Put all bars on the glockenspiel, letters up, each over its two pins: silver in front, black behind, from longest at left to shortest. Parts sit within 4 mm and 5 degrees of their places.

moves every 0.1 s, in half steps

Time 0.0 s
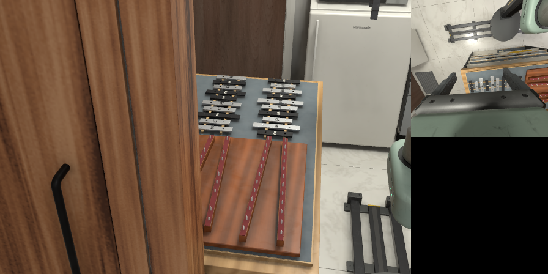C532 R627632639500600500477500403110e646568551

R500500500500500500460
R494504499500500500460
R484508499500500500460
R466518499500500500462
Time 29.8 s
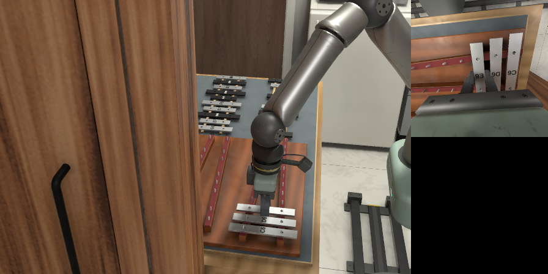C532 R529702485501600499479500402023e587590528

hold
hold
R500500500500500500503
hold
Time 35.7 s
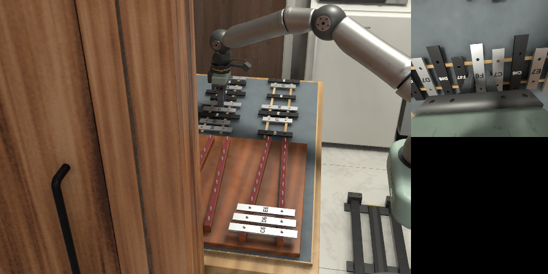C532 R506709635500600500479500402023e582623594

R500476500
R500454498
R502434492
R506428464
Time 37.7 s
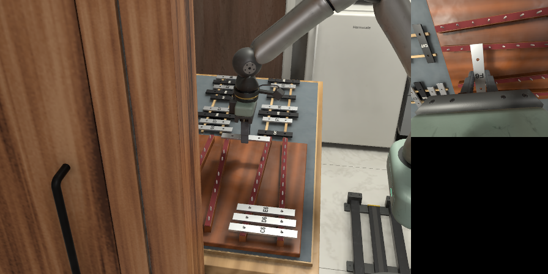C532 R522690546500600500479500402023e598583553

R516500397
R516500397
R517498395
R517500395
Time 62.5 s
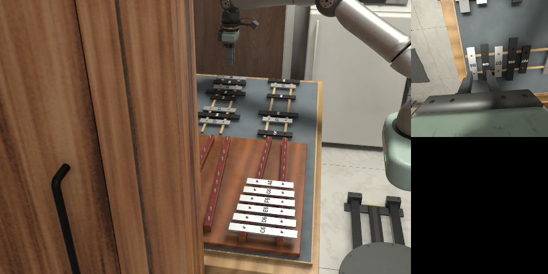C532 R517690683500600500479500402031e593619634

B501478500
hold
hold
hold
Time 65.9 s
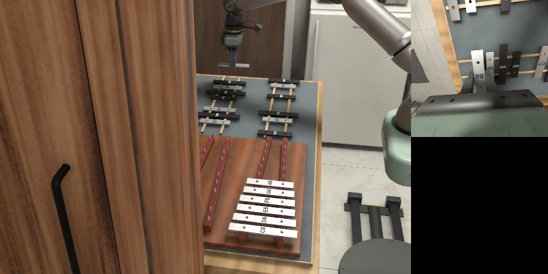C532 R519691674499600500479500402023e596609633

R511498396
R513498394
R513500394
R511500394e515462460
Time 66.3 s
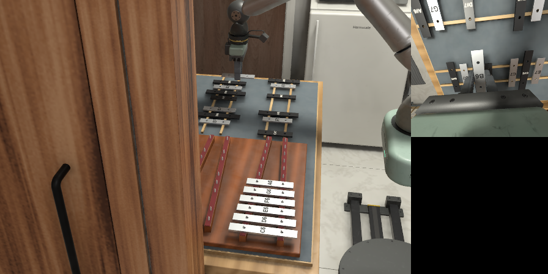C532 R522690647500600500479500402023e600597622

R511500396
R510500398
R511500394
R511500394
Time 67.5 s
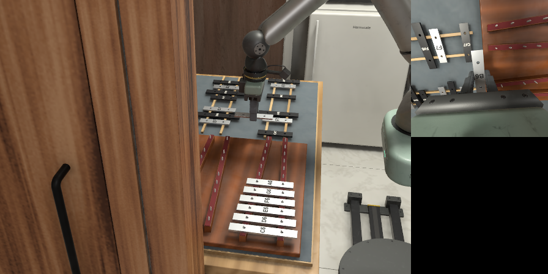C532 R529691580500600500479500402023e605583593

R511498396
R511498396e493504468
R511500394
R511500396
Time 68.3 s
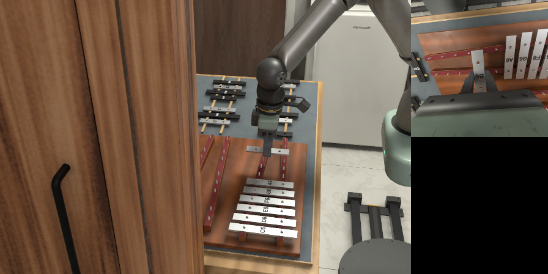C532 R535691530500600500479500402023e601586574

R508524424
R505532450
R503526476
R500512492
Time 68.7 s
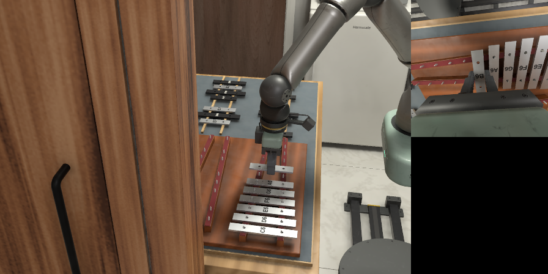C532 R536697520500600500479500402023e597590567

R500504498
hold
hold
hold
R500506500
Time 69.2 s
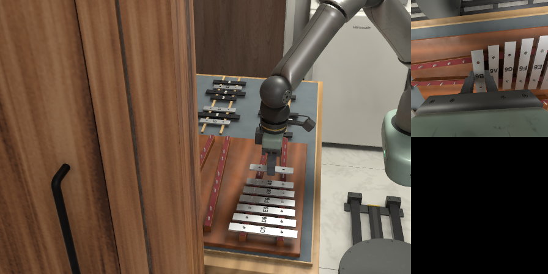C532 R536697520500600500479500402023e597591567

R502514500498498498500
R502518500
R500520500
R500516500
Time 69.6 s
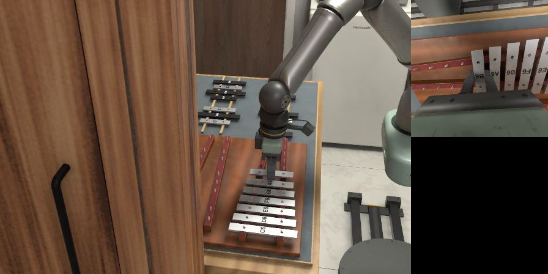C532 R537701520501600499480500402023e595592567

R500510500
R500504500
hold
hold
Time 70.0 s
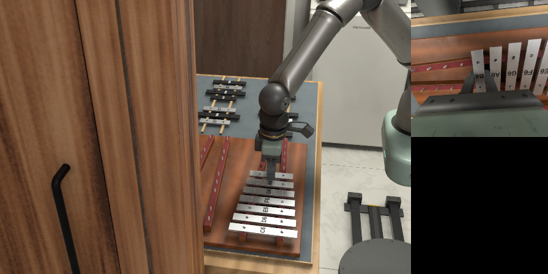C532 R536702520501600499480500402023e595593567

R500500500502500500503
hold
R500498500
R500490500
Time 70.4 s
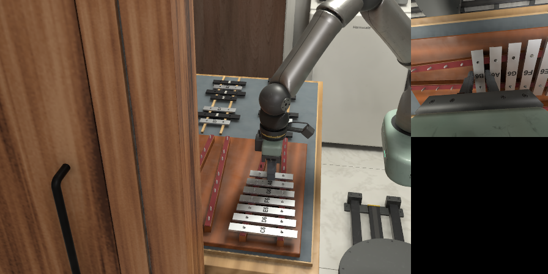C532 R536702520501600500480500402026e595593566

R500478502
R495458513
R489446530
R483456560
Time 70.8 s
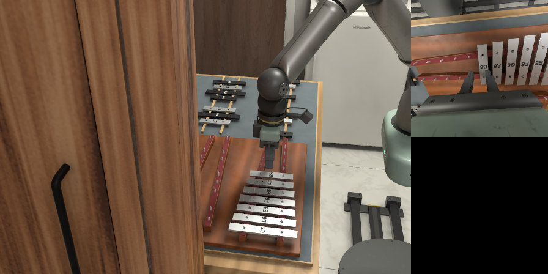C532 R535692525500600500480500402026e598589569

R475476587500500500505
R470490598
R470498600
R470500602
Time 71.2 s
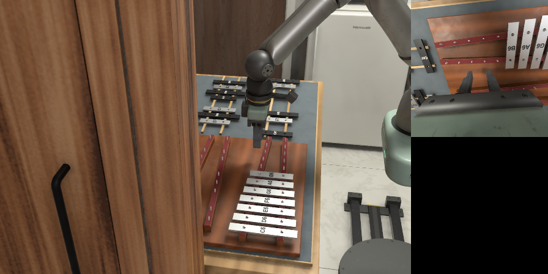C532 R529690544500600500480500402031e599587579

R470500602e493504550
R470500602
R470500602
R470500600
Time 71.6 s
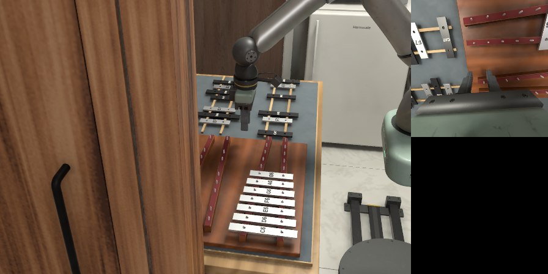C532 R521690569500600500480500402031e598588589

R470500600
R470500602
R470500602
R470502600
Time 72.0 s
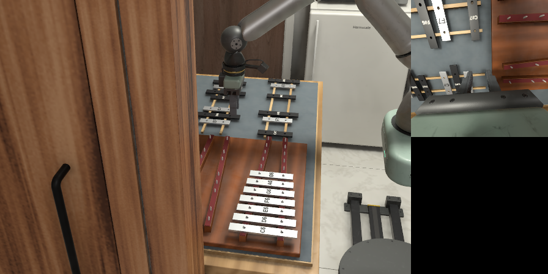C532 R514690592501600500480500402031e596592598

R470500600
R470500602
R470506600
R473524594
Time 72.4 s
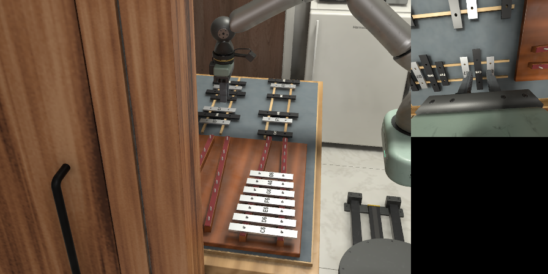C532 R507691615501600500480500402031e592598607

R476540583
R482550555
R490552526
R498536508
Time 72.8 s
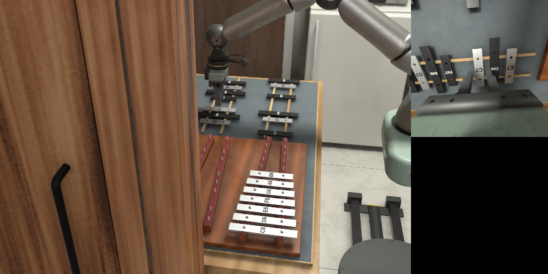C532 R504702625501600500480500402031e586607614

R500516502
hold
R500502500
hold
hold
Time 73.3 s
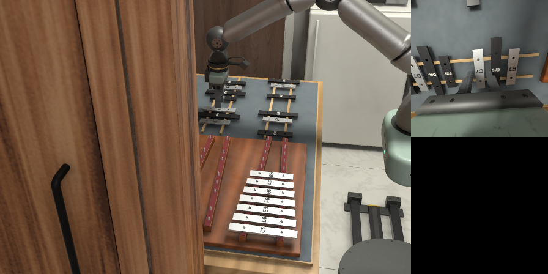C532 R504703625500600500480500402031e586608614

R500510500500502502500
R500518498
R500524500
R500524500
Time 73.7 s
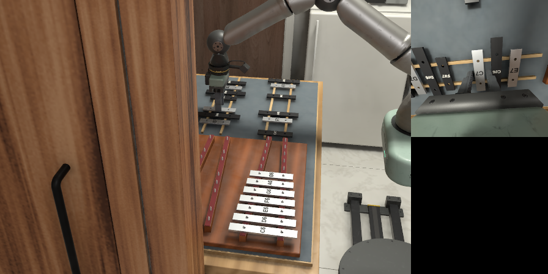C532 R504706625500600500479500402031e585609614

R500516500
R500508500
hold
hold
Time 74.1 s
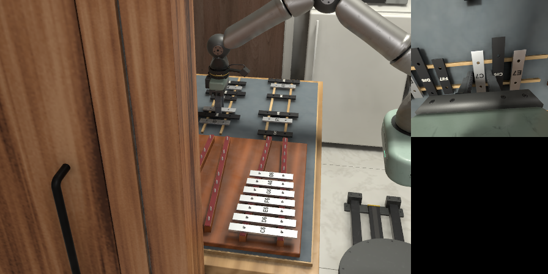C532 R504709625500600500479500402031e585610614

R500500498500500500497
hold
R500500500500500500497
hold
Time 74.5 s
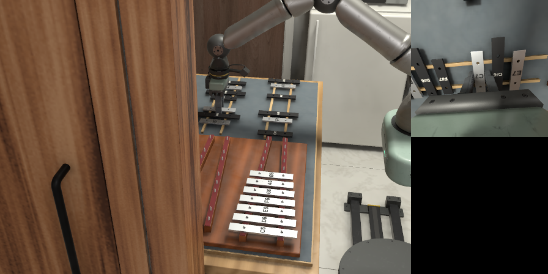C532 R504709625500600500479500402025e585610614

R500500500500500500497
hold
R500500500500500500497
hold
R500498500
R500488500e505498507
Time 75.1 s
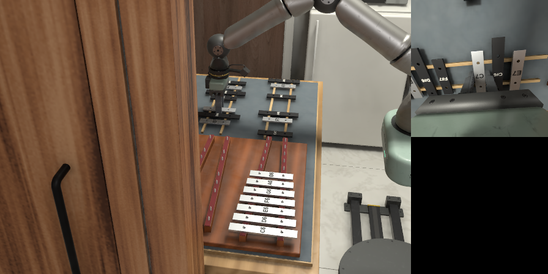C532 R504709625500600500479500402023e585610614

R500474500
R500450498
R503430488
R513428460
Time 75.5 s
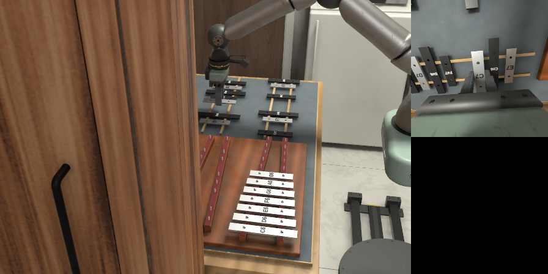C532 R505699624499600500479500402023e588605614

R523438431
R532464411
R536488401
R535500397
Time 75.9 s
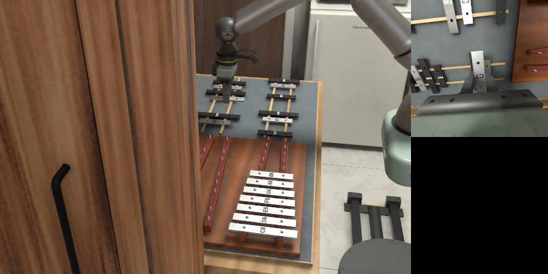C532 R511690605499600500479500402023e594595605

R535500395
R535500395
R535500395
R535500395
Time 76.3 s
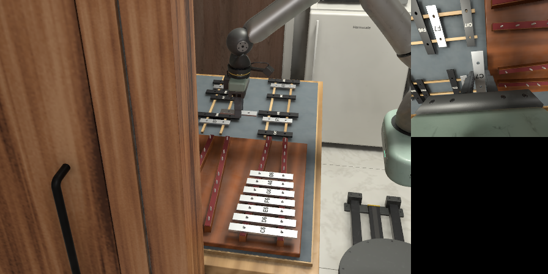C532 R519690582499600500479500402023e598589595

R537500397
R537500397
R535500397
R535500395e504494464
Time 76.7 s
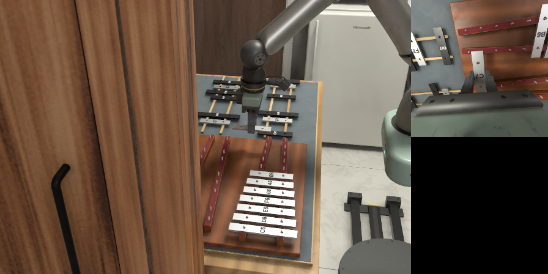C532 R528690559499600500479500402023e601586585

R535500395
R535504397
R534510401
R527524424
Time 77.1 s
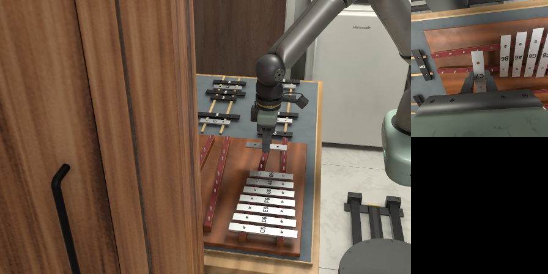C532 R536692536500600500479500402023e602585576

R517532449
R508526473
R502514490
hold
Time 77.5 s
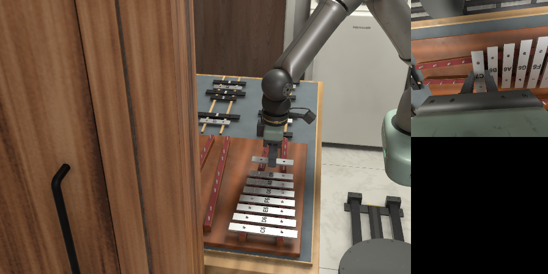C532 R538697528500600500479500402023e600588572

R500502500
hold
hold
R502506500500498498500
R502514500
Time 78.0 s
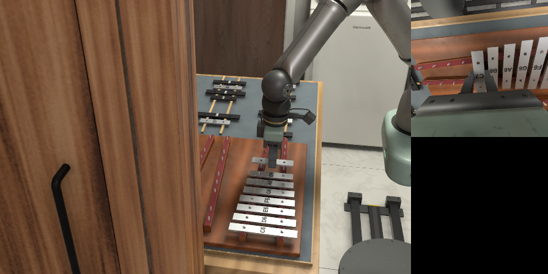C532 R538698529500600500480500402023e599588572

R500518502
R500518500
R500514498
R500510498
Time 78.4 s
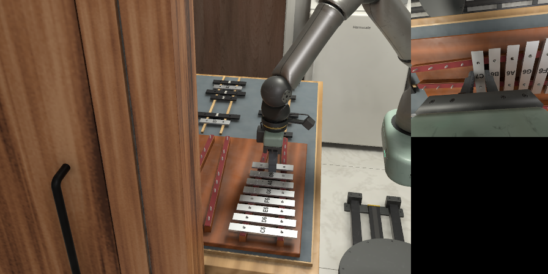C532 R538702528500600500480500402023e597589571

R500506500
hold
hold
R500500500500500500503
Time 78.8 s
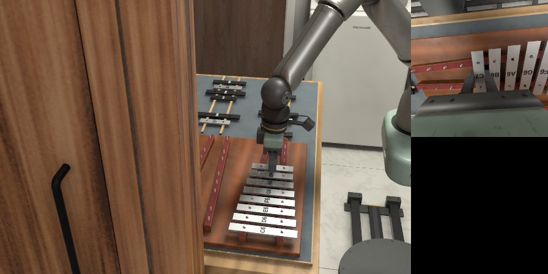C532 R538702528500600500480500402023e597590571

hold
R500498500
R500488500
R499476504
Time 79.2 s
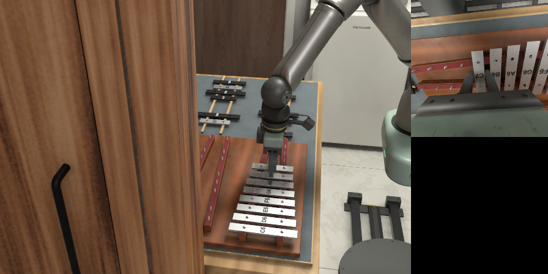C532 R538702528500600500480500402026e598589571

R499458516
R494446536
R487456567
R481476594500500500505
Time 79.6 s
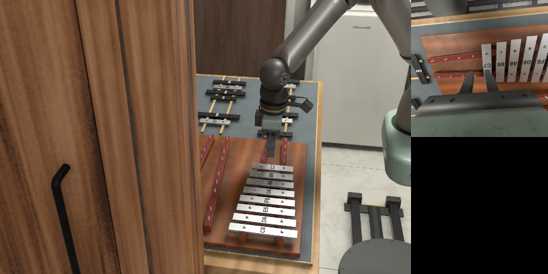C532 R537692537500600500480500402026e602585576

R481492606
R482498609
R480500608
R481500606
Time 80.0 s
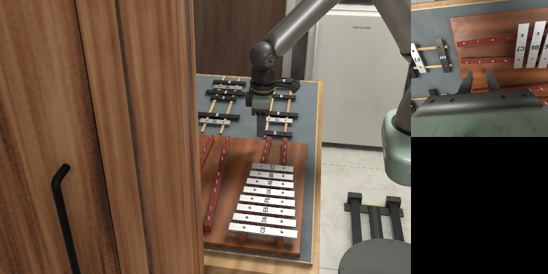C532 R532690561500600500480500402031e604583586

R481500606e499506549
R480500608
R480500610
R481500606
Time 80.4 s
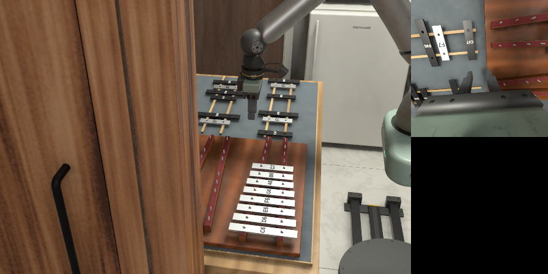C532 R528690585500600500480500402031e604585596

R481500606
R480500608
R480502608
R481502606
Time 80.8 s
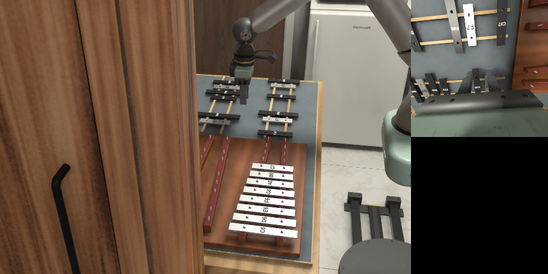C532 R523690609500600500480500402031e602588606

R483500607
R480500608
R480500608
R481500606
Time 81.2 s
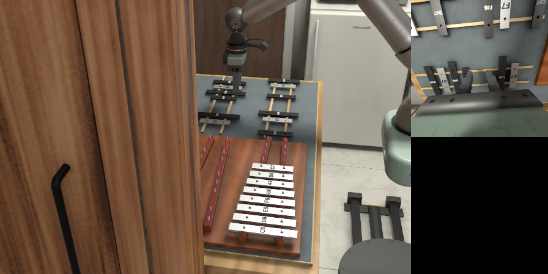C532 R519690630500600500480500402031e599595616

R481500606
R481504606
R482520602
R484538593
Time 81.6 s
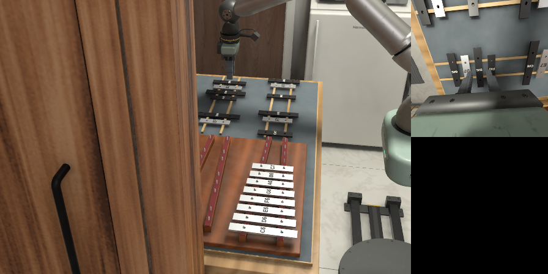C532 R515692657500600500480500402031e595605626

R488552563
R495554532
R498538510
R500518502
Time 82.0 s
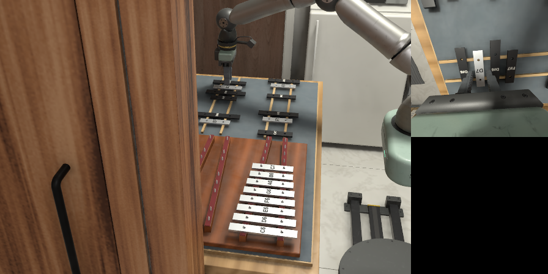C532 R513703666501600500480500402031e591614631

R500506500
hold
hold
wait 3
R498508500500502500500
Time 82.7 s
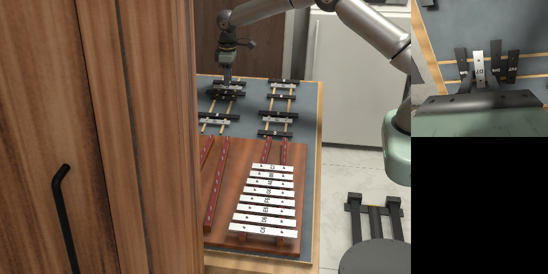C532 R513703666500600500480500402031e591615631

R498518500e500510510
R500524498e500510510
R502524500
R500518500
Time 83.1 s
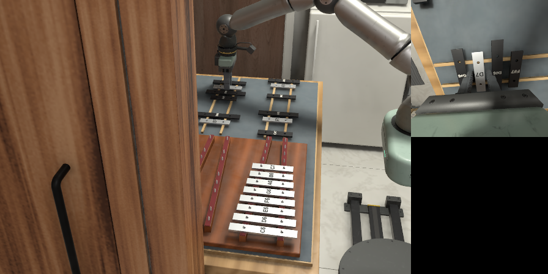C532 R513708666500600500479500402031e590617633

R500510500
hold
hold
R500500500500500500497
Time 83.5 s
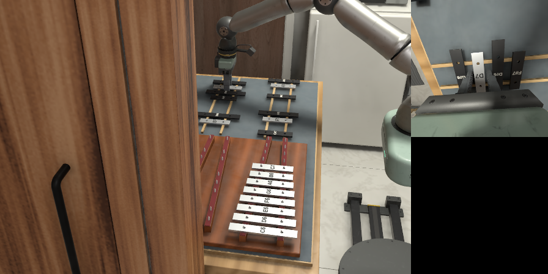C532 R513709666500600500479500402031e590617633

hold
R500500500500500500497
hold
R500500500500500500497
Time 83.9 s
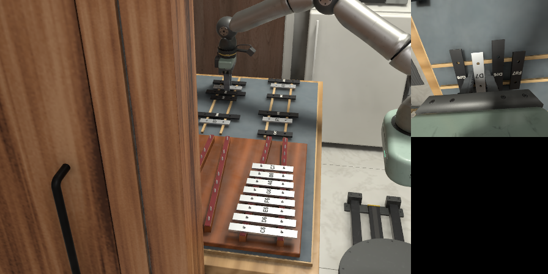C532 R513709666500600500479500402025e590617633

hold
R500500500500500500497
hold
R500498500
R500490500
R500476500
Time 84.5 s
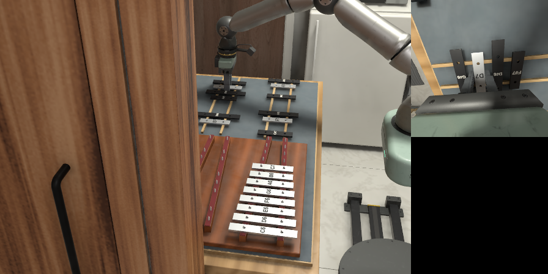C532 R513709666500600500479500402023e590617633

R500454498
R500436492
R505428466
R512434437
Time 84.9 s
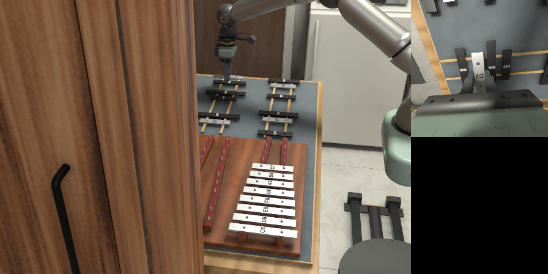C532 R513696663500600500479500402023e593610630

R519460414
R521486402
R520498398
R521500396
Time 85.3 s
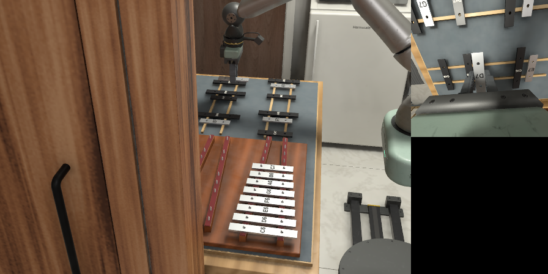C532 R517690645500600500479500402023e598597619

R520500398
R520500398
R521500396
R521500396
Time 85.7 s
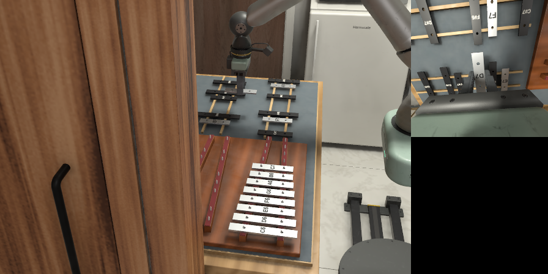C532 R523690619500600501479501402023e602589609

R521500396
R521498396
R520498398e512484466
R522500398
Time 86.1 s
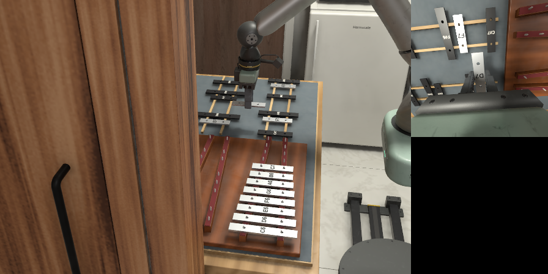C532 R527690598500600501479501402023e605585600

R520500398
R521500396
R521500396
R520500398
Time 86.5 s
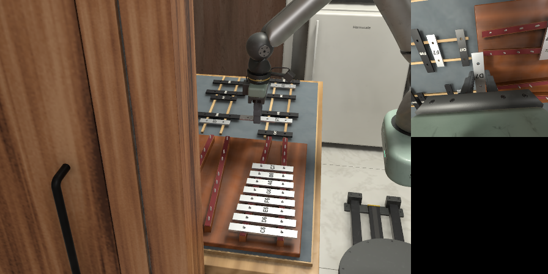C532 R532690572500600501479501402023e606583591

R520500398498498500500
R520500398
R520506398
R519514402
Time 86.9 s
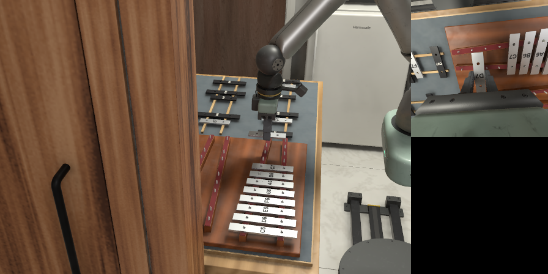C532 R537691550500600500480500402023e606583582

R514524425
R510530453
R505524477
R502514490
